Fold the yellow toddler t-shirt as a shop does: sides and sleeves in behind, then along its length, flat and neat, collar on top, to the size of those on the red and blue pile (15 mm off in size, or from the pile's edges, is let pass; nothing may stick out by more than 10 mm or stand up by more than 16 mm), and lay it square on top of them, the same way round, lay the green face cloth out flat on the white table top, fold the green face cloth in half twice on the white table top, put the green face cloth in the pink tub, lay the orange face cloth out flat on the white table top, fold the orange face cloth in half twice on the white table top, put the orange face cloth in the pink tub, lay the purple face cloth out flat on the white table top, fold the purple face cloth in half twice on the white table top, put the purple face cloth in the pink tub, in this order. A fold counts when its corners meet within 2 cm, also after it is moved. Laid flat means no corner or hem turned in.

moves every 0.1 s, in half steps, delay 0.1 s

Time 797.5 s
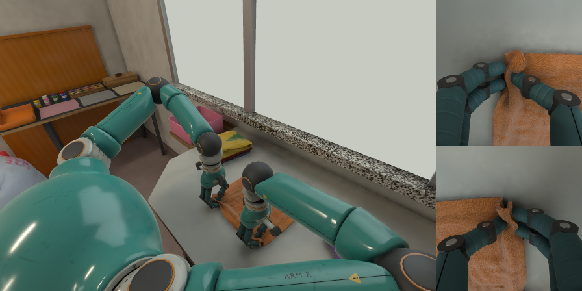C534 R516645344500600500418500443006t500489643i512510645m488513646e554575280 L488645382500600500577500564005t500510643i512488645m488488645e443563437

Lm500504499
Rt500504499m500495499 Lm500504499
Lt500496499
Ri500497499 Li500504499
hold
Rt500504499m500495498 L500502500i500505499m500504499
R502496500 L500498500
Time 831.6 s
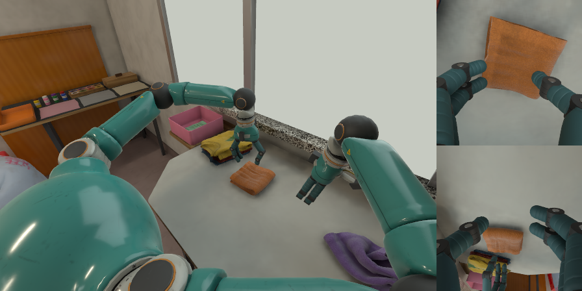C534 R557617362488595530436515425049t500466645i512533647m488533647e552573271 L519628413504600496584495447054t500536645i512465646m488465646e446569437

L522534474505522505500
L514534482504520503500
L508524491502512500500
L505522497
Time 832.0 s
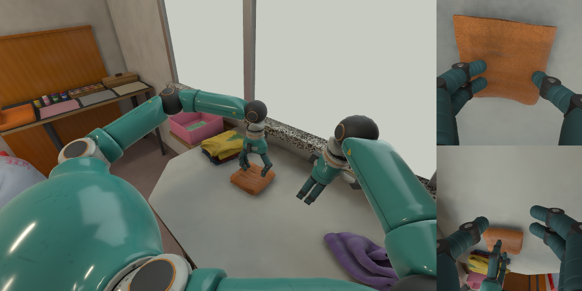C534 R557617362488595530435515425049t500466645i512533647m488533647e552573271 L524636408500600499574499433054t500536645i512465646m488465646e454573431

L502520498
L500518498
L500514498
L500510500
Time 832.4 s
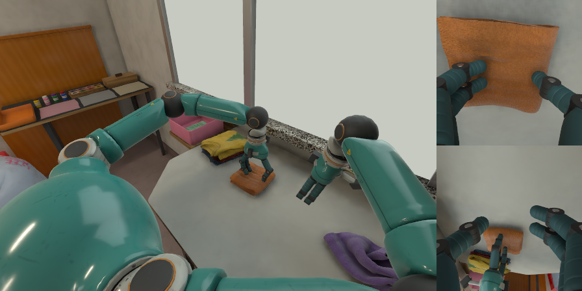C534 R557617362488595530436515425049t500466645i512533647m488533647e552573271 L525640407500600500573500432054t500536645i512465646m488465646e455575431

L500506500
hold
hold
L493502495m500499501
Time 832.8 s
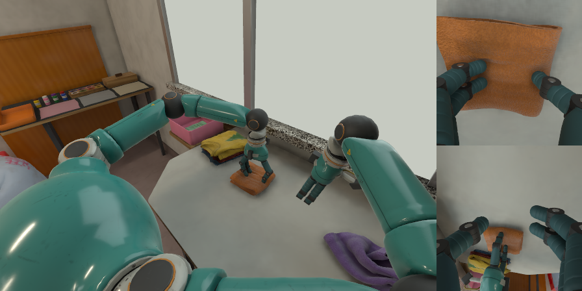C534 R557617362488595530436515425049t500466645i512533647m488533647e552573271 L525642407500600500573500432054t500536645i512465646m488465646e455576431

L486500489500502500500i500499501
L480500486
L479500484500502500500
L475500481
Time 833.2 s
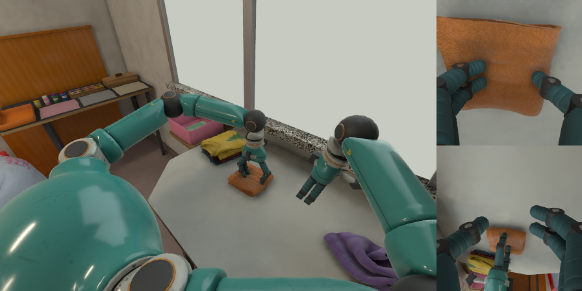C534 R557617362488595530435515425049t500466645i512533647m488533647e552573271 L522642405500600500572500431054t500536645i512465647m488464647e454575432

L474500478500502500500
L472502478
L472502476500502500500
L472500476500504502500
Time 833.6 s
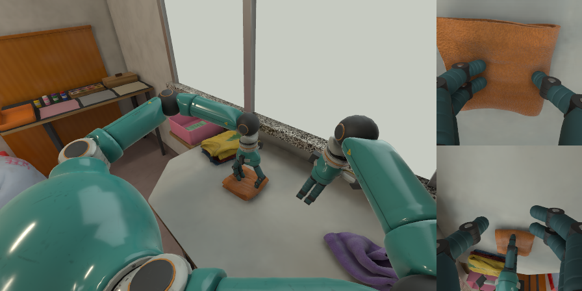C534 R557617362488595530435515425049t500466645i512533647m488533647e552573271 L517642400500600500571500430055t500536645i512464647m488464647e451574434

L470500478
L469500482498502500500m500501500
L471500484498502500500i500500499e486488507
Re498496500 L472502486500504500500e490490508
